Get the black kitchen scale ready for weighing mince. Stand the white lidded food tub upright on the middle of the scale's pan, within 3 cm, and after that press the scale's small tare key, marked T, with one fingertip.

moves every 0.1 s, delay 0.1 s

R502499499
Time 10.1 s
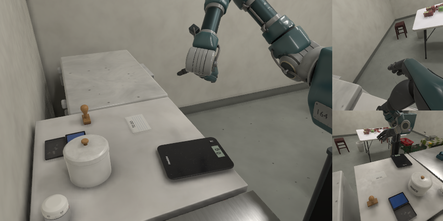C529 R525586470459557571589511544096t515488623i521606624m504606625r487607622l472604602e551509479

Rt500499499i500502499
Rt500492497i500509496m500505498r500503499
Rt498485492i500517490m500513493r500510495l499505497
R501500500t499481487i500522484m500520486r500515490l499511492
Rt500484487i500517488m500514489r500516488l498517485
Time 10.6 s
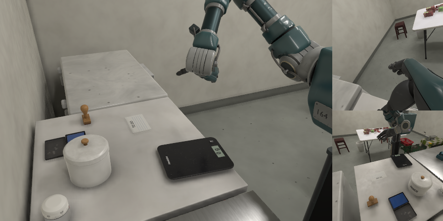C529 R525586470459557571589510544096t515480620i521612621m504612623r487611620l472606601e551509479

Rt500491492i500510490m500510491l499513488
Rt501495496i500504495m500506495r500508493
Rt501498498r500506495l499504495
Rl499503496
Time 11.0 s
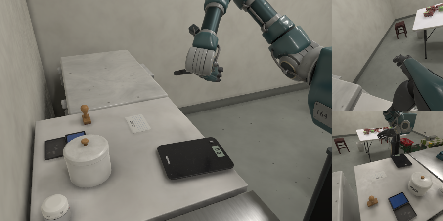C529 R525586471459557571589510544096t514464608i521630608m504629610r487627608l470622587e551509479

R496500503497500501500
R487502508492501502500
R478505515487501503500e513508525
R471507519484500504500e517506524
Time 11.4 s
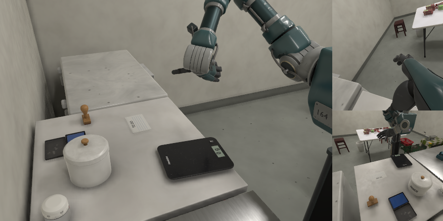C529 R521587473458561567590515542096t515463607i521630607m504630608r487631604l470623586e554511485

R467507520483498505500e518509526
R465507520483497505500e516509523
R463507521483496506500e515511522
R462507521483496507500e513517524
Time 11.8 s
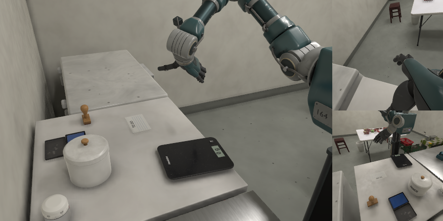C529 R509590480453571553588529539096t515463607i521630607m504630608r487631604l470623586e559513492

R461507520483494508500
R461507520484493509500
R462507519486492510500
R462506518487491510500
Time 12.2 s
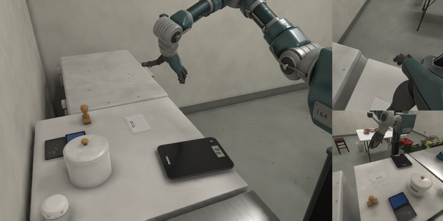C529 R492593488442575532581547536096t515463607i521630607m504630608r487631604l470623585e564521502

R462506517488490511500
R462507517489489512500
R464508515490488512500
R466508513492487512500
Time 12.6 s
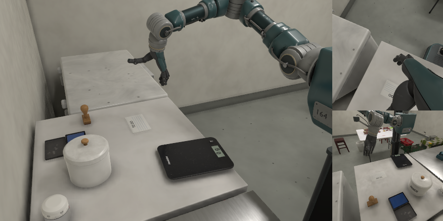C529 R475596496428569510567565536096t515463607i521630607m504630608r487631604l470624585e566533509

R468507511493487513500
R469508509494487513500
R472508504496487513500
R475508499498486513500
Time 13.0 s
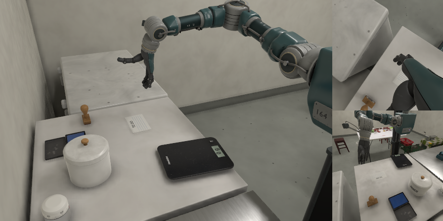C529 R461599501417555490548579539096t515463607i521630607m504630608r487631604l470624585e567545514

R480507492499486513500
R484507487499486513500
R488506481500486513500
R490505476501485513500
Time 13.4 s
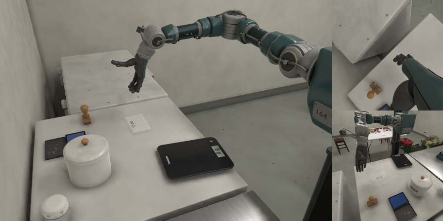C529 R451602498413540472525586545096t515463607i521630607m504630608r487631604l470624585e567553515

R494505471502485513500
R497505468503486512500
R499504466504486512500
R500504464504486512500
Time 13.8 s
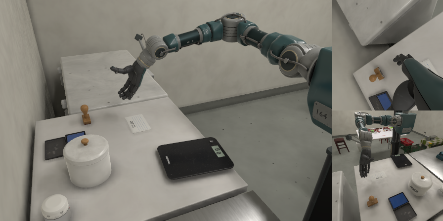C529 R447604487414525455499587550096t515463607i521630607m504630608r487631604l469624585e567556516

R501504464504486512500
R502504463505486512500
R502505464505487512500
R502504464505487513500
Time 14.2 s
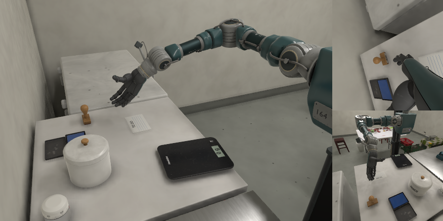C529 R447605472422515440475581553096t515463607i521630607m504630608r487631604l469624585e566562516

R503505466505487513500
R503505467506486512500
R503505470506487512500
R502505471506487512500
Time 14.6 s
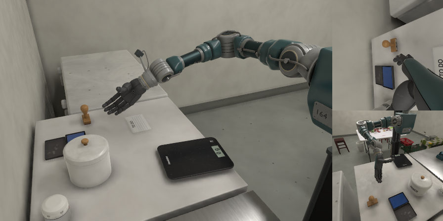C529 R447608457433508427451570552096t515463607i521630607m504630608r487631604l469624585e565573515

R501507473506487513500
R500507475507487513500
R500508477507487513500
R499507478506487512500
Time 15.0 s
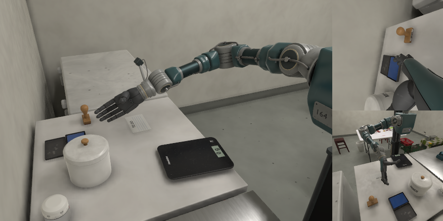C529 R447610446446504416431555547096t515463607i521630607m504630608r487631604l469624585e563583512

R499509479506487512500
R499509481506488513500
R499509482507489513500
R499509483507489513500
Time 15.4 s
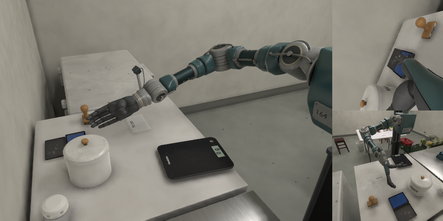C529 R446614437462504408415537537096t515463607i521630607m504630608r487631604l469624585e557583508

R499509482506488513500
R500511482506488513500
R500510482506488512500
R500509483506489511500
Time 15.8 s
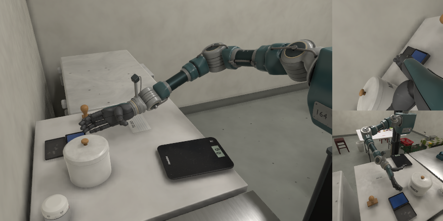C529 R446618430476507403405518524096t515463607i521630607m504630608r487631604l469624585e550583503

R500507485505491510500
R501507487504493509500
R501504492502495506500
hold
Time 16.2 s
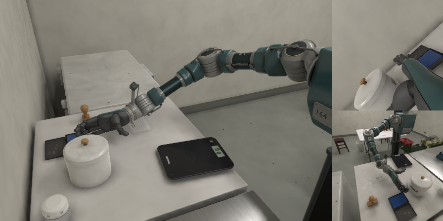C529 R446622424489512401401502512096t515463607i521630607m504630608r487631604l469624585e545586498

hold
hold
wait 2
R502498499
R503498499
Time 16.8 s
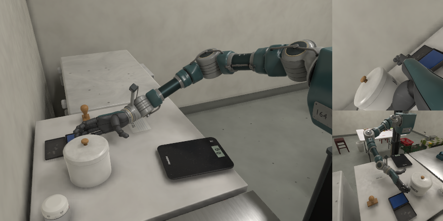C529 R446622423490512401400500510096t515463607i521630607m504630608r487631604l469624585e544586497

hold
hold
hold
R499501493t500503503i500496503m500496503r500496503l501496504
R496504486t500505505i500495505m500495505r500495505l502495506
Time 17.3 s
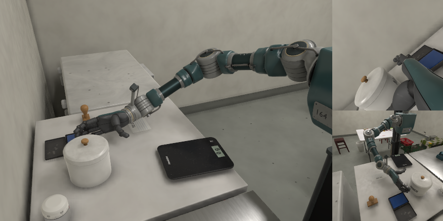C529 R446622423490512401400500510096t515463607i521630607m504630608r487631604l469624585e545586497

R495507479501500500500i500495504m500495504r500495504e488504485
R494508476t500504503i500495504m500495504r500495504e487503483
R495507475t500503502i500496503r500496503e488505483
R497507477t500503502e490508484
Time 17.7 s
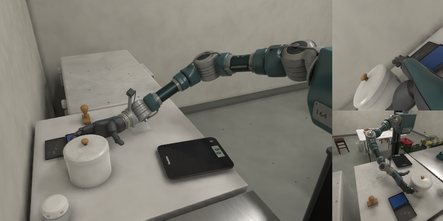C529 R443625416490513401400500510096t515468611i521624612m504624613r487625609l471619591e541587492

R499505480t500504502i500498501m500498500
R499503484t500500499i500500501m500499500
R500503487t500502501i500498501m500499501
R501502490t500508505i500494503m500497502
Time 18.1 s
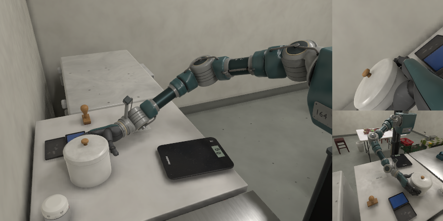C529 R441627408490513401400500510096t515472613i521621614m504621615r487622612l471619591e537590487

R502501494t500515508i500491504m500495502r500498502l500497503
Rt500507503i500495502m500498500r500495504l500495505
Rt500502501m500498501r500493505l500494505
Rt499498499i500497502
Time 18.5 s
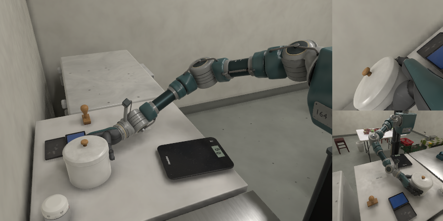C529 R441628406490513401400500510096t516479618i521618616m504619616r487620614l471616593e537591486

Rt499496498r500496502l500498502
Rm500500501l500498501
Rt500505502i499496502m500499502r500498501
Rt500514505i499493503m500496502l500499501
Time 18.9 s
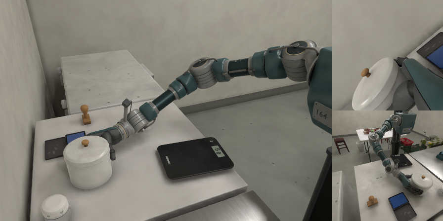C529 R441628406490513401400500510096t515476616i521616617m504617618r488615617l472612597e537591486

Rt501516506i499492503m500495501
Rt501517505i500489504m500493502r500497502l500498502
Rt501517505i500487505r500495502l500497502
Rt501518505i500486505m500493503
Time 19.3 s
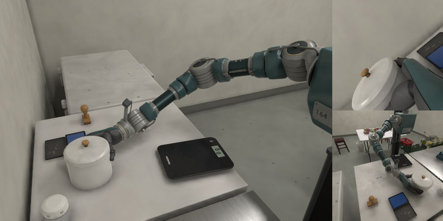C529 R441628406490513401400500510096t515482619i521615618m504615619r488614618l472610598e537592486

Rt501520505r500495502l500498501
Ri499487505r500496501
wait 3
R502496499
R502490499
